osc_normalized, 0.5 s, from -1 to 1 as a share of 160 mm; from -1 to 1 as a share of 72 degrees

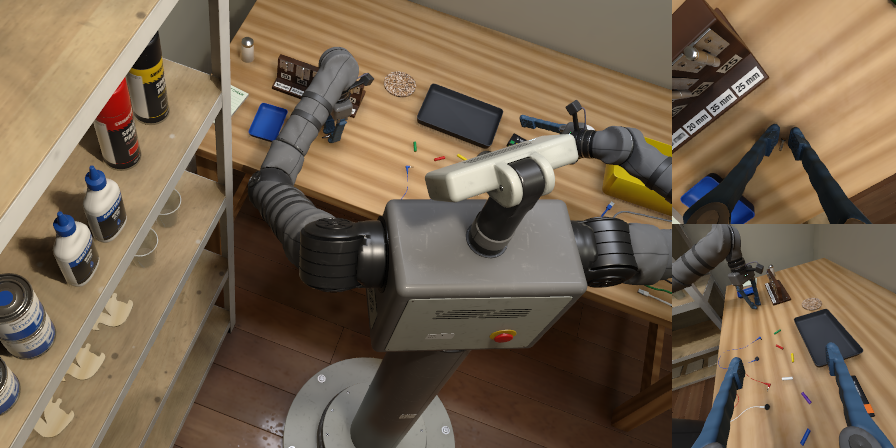R 473 -249 168, 47 69 -55, 82 -57 -2, 124. L 603 162 14, 2 -5 -100, -94 -35 0, 15. Camera -526 396 1495, 50 -13 -86, -7 -99 11

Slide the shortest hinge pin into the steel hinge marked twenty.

[0.000, -0.001, 0.000, 0.000, 0.000, 0.000, -1.00, -0.003, -0.004, 0.006, 0.000, 0.000, 0.000, 0.87]
